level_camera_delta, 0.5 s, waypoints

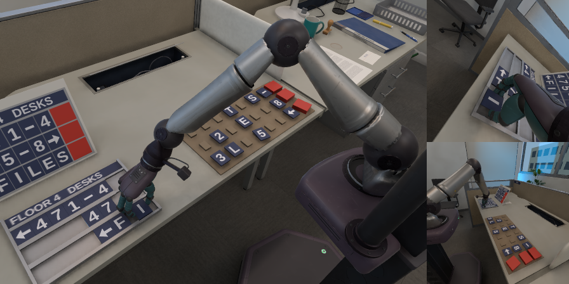R -129 774 474, 0 100 -1, -74 0 -67, 39, tips 15 19 124, 24 74 126, 7 74 125, -10 43 56, -22 42 51. Base. Camera 794, 7 72 69, 99 -10 0

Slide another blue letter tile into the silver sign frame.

R500501500501499500509t500495500i500504500m500505500r500500500l500500500 B500500500
